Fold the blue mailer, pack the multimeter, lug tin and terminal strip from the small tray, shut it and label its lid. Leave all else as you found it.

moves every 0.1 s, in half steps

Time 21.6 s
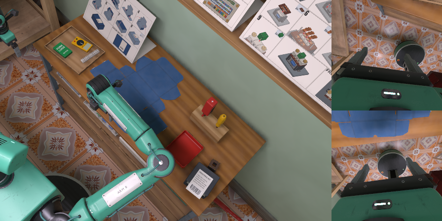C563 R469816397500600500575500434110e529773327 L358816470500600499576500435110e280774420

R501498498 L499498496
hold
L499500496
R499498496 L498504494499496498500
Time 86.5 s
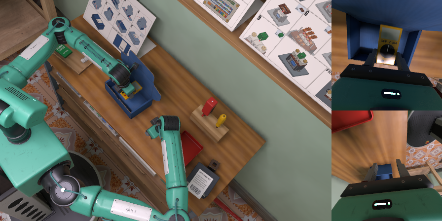C563 R527833384478594526424500435056e543786277 L495841435516598514565500424055e414796486

hold
hold
L496518501
L496538501
L498554501500502500500
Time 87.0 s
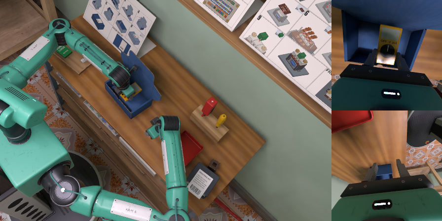C563 R527833384478594526424500435056e543786278 L494846435516598514565500424055e414799486

L500560500
L498562501
L498554501
L498540501e498516499
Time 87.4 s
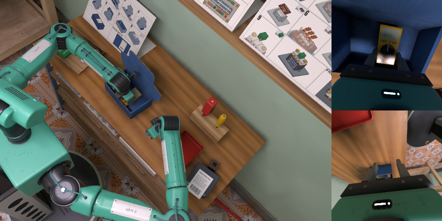C563 R527833384478594526424500435056e543786278 L495860435516598514565500424055e414806486

L498528501500500500510
L498512501500500500504
hold
hold
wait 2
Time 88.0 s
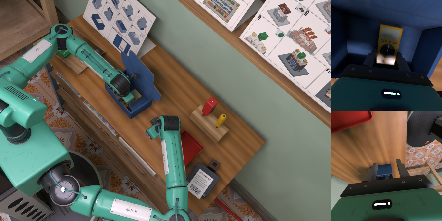C563 R527833384478594526424500435056e543786277 L495863435516598514565500424059e413807486

L498464499
L496430499
L491412498
L482414503500502500500
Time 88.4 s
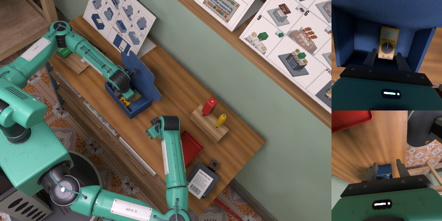C563 R527833384478594526424500435056e543786277 L494851435516598514565500424059e414802486

L463432530500508500500
L442458557500516500504e425474536
L425480578500520500500
L418488584500522500500
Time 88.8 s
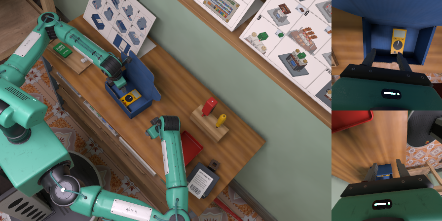C563 R527833384478594526424500435056e543786278 L484841446518598512557500418063e399796493

L415492587500522500500
L415492587500524500503
L414494585501528502500e373496516
Re501496504 L411498582501530502500e374496505
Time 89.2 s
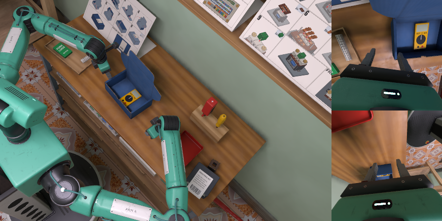C563 R526833384478594526424500435056e543787277 L466839464520598508540500408066e371797499

L410502576502536501500e372502498
L404506572502542501500e378502488
L401512566501548502500e377504480
L400512563501552502500
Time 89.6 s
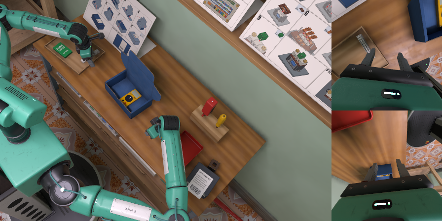C563 R526833384478594526424500435056e543786278 L446841480521598503511500401066e343797496

L397514561501554502500
L397516561501556502500
L399516561500556500500
L400516558500556500500
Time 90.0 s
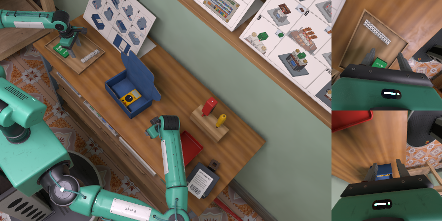C563 R526833384478594526424500435056e543786278 L426844492521598495475500403066e320797488

L406514555502552501500
L416512547502546501500
L442508531501532502500
L467504516501518502500
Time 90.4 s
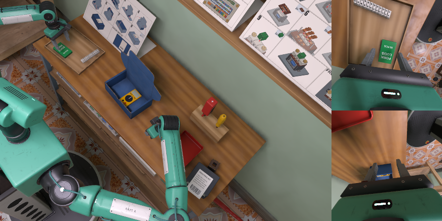C563 R526833384478594526424500435056e543786278 L407847503518598488443501418066e309795481

L487500506
hold
hold
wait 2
L501498496
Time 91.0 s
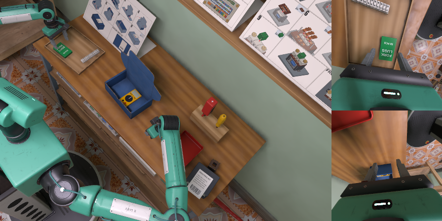C563 R526833384478594526424500435056e543786278 L405848505517598488439500421066e308795481

hold
hold
L501498498
hold
hold
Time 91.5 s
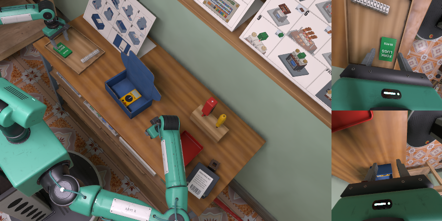C563 R526833384478594526424500435056e543786278 L405848505517598488439500421066e308795481

L497526497
L497552497
L497554497
L499538498
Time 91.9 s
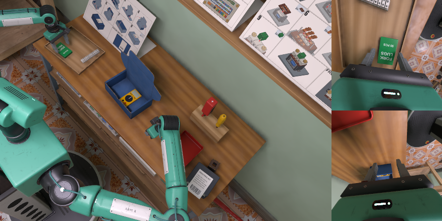C563 R526833384478594526424500435056e543786278 L405856504517598488439500421066e308796481

L499530498
L499528498
L499516498
L499504498
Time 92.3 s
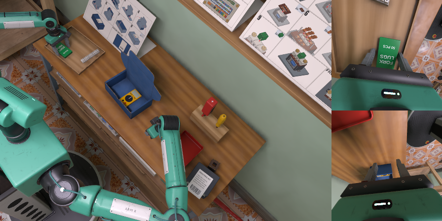C563 R526833384478594526424500435056e543786278 L405862504517598488439500421066e308797481

L499498498500500500477
hold
hold
hold
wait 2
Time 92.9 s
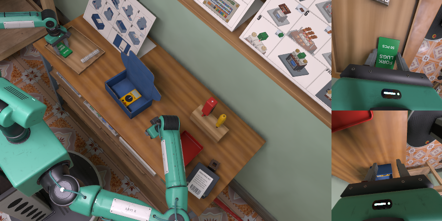C563 R526833384478594526424500435056e543786278 L405862504516598487439500421054e308797481

L503462495
L512428490500496500500
L532424480502482499500
L556438469499466498500e534498523
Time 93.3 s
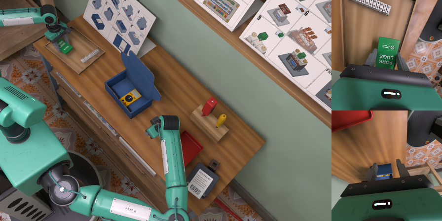C563 R526833384478594526424500435056e543786278 L407853503517598488441500419054e310796482

L581454458499450498500e556500536
L599466448500436500500e573502543
L608472443500430500500
L608472443499428498500
